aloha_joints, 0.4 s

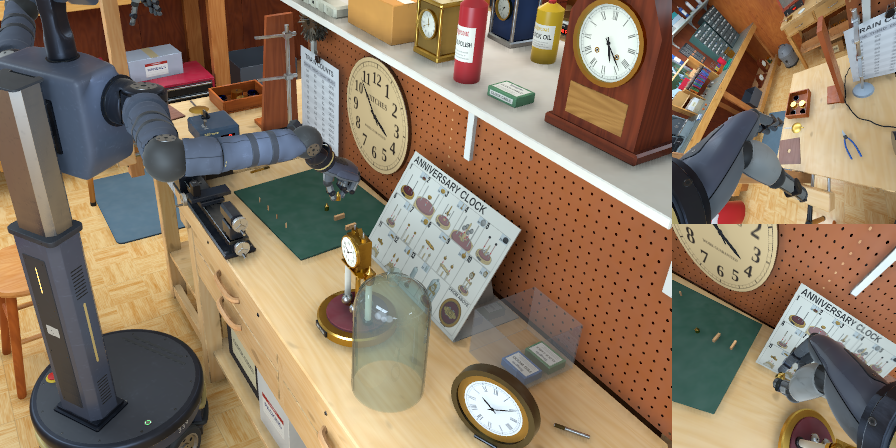R joints 84 135 -91 104 101 -46 3, 225 -667 223, 11 14 -98, 83 -56 1, 1, tips 15 35 124, 16 58 125, 7 45 63, -10 43 56, -22 42 51. L joints 108 43 -72 102 78 -98 56, 540 176 457, 0 0 -100, -100 0 0, 96, tips 15 12 123, 21 -106 124, 4 -106 125, -13 -107 122, -28 -104 102. Torso joints 720. Base. Camera -1114 -1381 1111, 74 40 -54, 48 -88 0
[1.893, 0.748, -1.248, 1.781, 1.359, -1.713, 0.980, 1.00, 0.015, 0.012, 0.123, 0.021, -0.106, 0.124, 0.004, -0.106, 0.125, -0.013, -0.107, 0.122, -0.028, -0.104, 0.102, 1.463, 2.350, -1.585, 1.822, 1.761, -0.797, 0.061, 0.01, 0.015, 0.035, 0.124, 0.016, 0.058, 0.125, 0.007, 0.045, 0.063, -0.010, 0.043, 0.056, -0.022, 0.042, 0.051, 0.720, 0.000, 0.000, 0.000]

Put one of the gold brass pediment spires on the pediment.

[1.893, 0.748, -1.248, 1.781, 1.359, -1.713, 0.980, 1.00, 0.015, 0.012, 0.123, 0.021, -0.106, 0.124, 0.004, -0.106, 0.125, -0.013, -0.107, 0.122, -0.028, -0.104, 0.102, 1.510, 2.394, -1.483, 1.567, 1.938, -1.012, -0.247, 0.01, 0.016, 0.046, 0.121, 0.017, 0.047, 0.121, 0.007, 0.045, 0.063, -0.010, 0.043, 0.056, -0.021, 0.041, 0.051, 0.720, 0.000, 0.000, 0.000]
